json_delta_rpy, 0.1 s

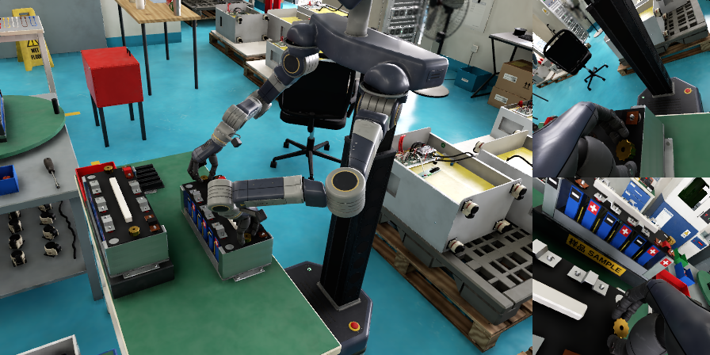R 455 -163 135, 1 2 -100, 99 -10 1, 22, tips 15 28 124, 25 62 124, 6 69 125, -10 42 56, -22 42 51. L 448 168 134, 1 0 -100, 82 57 1, 33, tips 15 -23 124, 24 -71 125, 6 -71 125, -10 -40 66, -21 -39 60. Base. Camera 869 1011 962, -41 -73 -55, -89 46 6

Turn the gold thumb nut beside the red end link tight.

{"right": {"position": {"x": -0.3, "y": -1.2, "z": 0.3}, "rotation": {"roll": -0.1, "pitch": 0.0, "yaw": 0.8}, "grip": 0.33, "thumb": {"thumb_x": 0.7, "thumb_y": -4.5, "thumb_z": 0.2}, "index": {"index_x": 0.5, "index_y": 4.4, "index_z": 1.1}, "ring": {"ring_x": 0.1, "ring_y": 0.0, "ring_z": 3.3}, "little": {"little_x": -0.4, "little_y": 0.0, "little_z": 3.1}}, "left": {"position": {"x": 0.2, "y": -0.3, "z": -0.1}}}
